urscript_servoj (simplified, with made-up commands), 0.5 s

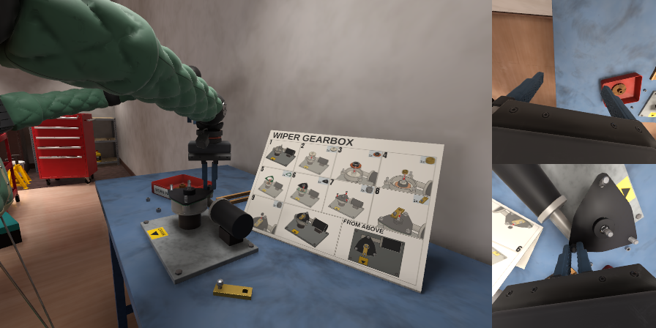R joints 116 54 -116 113 -78 80 -20, 716 -285 977, 0 0 -100, -96 28 0, 12. L joints 106 48 -91 95 102 -100 49, 809 275 1124, 0 0 -100, 0 -100 0, 110. Torso joints 583. Camera 518 -903 1183, 44 87 -22, 90 -44 3
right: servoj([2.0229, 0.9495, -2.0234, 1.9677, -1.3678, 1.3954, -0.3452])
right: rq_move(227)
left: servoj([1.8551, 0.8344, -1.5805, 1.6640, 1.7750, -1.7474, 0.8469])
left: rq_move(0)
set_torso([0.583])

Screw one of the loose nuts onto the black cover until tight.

right: servoj([2.0741, 0.9356, -2.0879, 1.9706, -1.3480, 1.3610, 0.7118])
right: rq_move(238)
left: servoj([1.8556, 0.8349, -1.5802, 1.6650, 1.7752, -1.7477, 0.8475])
